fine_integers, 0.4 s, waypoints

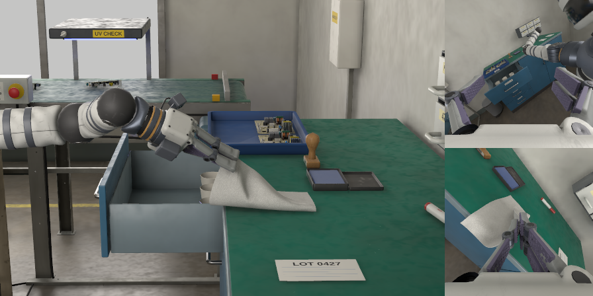R -105 -819 942, 16 -87 -47, -65 -46 60, 2. L 357 7 1090, -36 -93 -11, -83 37 -41, 120. Camera -1438 -782 1322, 97 -2 -26, -2 -100 0
-10455,-81897,94245,20193,-6547,6099,156,35691,710,108988,6949,-17032,11946,12000

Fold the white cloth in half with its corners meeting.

-10212,-81822,94163,20139,-6313,6047,0,35684,723,108995,6948,-17031,11949,12000
